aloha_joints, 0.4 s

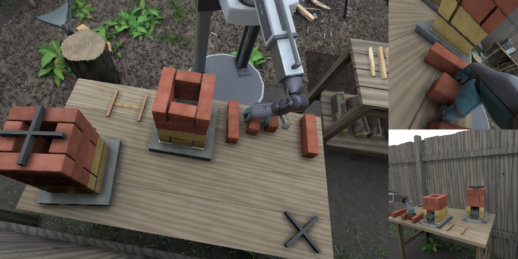R joints -1 74 132 -32 -93 122, 598 -91 47, -1 -1 -100, -46 -89 1, 65, tips 15 8 122, 21 87 123, 4 88 123, -13 88 119, -28 89 104. Torso joints 619. Base. Camera 1034 -498 990, -42 12 -90, 18 98 4
[-0.025, 1.285, 0.132, -0.562, -1.628, 2.136, 0.70, 0.015, 0.008, 0.122, 0.021, 0.087, 0.123, 0.004, 0.088, 0.123, -0.013, 0.088, 0.119, -0.028, 0.089, 0.104, 0.619, 0.000, 0.000, 0.000]

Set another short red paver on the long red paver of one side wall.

[-0.028, 1.283, 0.131, -0.557, -1.622, 2.130, 0.60, 0.015, 0.013, 0.122, 0.021, 0.084, 0.123, 0.004, 0.083, 0.123, -0.013, 0.083, 0.119, -0.028, 0.085, 0.105, 0.619, 0.000, 0.000, 0.000]
